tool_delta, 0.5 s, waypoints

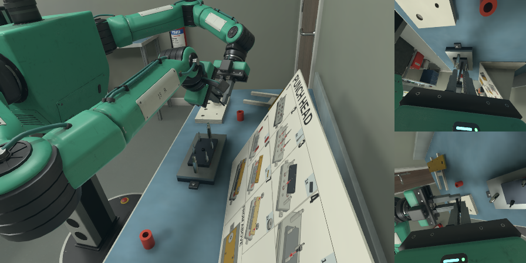R 15 311 662, 38 72 59, -39 70 -60, 4. L 33 333 691, -40 69 -60, 84 1 -54, 15. Base. Camera 454, -7 54 84, 99 13 0

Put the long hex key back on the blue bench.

R500500500500500500518 L500500500500500500486 B500500500
